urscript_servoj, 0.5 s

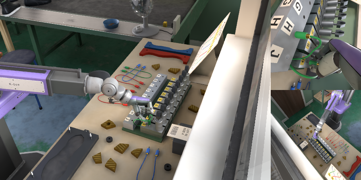R joints -18 84 124 -10 -30 -51, 790 207 76, 60 -41 -69, 53 85 -5, 0, tips 15 35 123, 16 59 122, 7 32 73, -8 29 65, -17 31 58. Torso joints 590. Base. Camera 1142 -647 962, -34 71 -61, 92 40 -4
servoj([-0.3220, 1.4738, 0.124, -0.1663, -0.5275, -0.8889])
rq_move(255)
set_thumb([0.015, 0.035, 0.123])
set_index([0.016, 0.059, 0.122])
set_middle([0.007, 0.032, 0.073])
set_ring([-0.008, 0.029, 0.065])
set_little([-0.017, 0.031, 0.058])
set_torso([0.590])
set_base([0.000, 0.000, 0.0000])

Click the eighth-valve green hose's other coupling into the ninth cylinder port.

servoj([-0.3221, 1.4662, 0.124, -0.1686, -0.5204, -0.8863])
set_thumb([0.017, 0.045, 0.119])
set_index([0.018, 0.051, 0.120])
set_ring([-0.009, 0.030, 0.064])
set_little([-0.016, 0.031, 0.059])
set_base([0.000, 0.000, -0.0001])
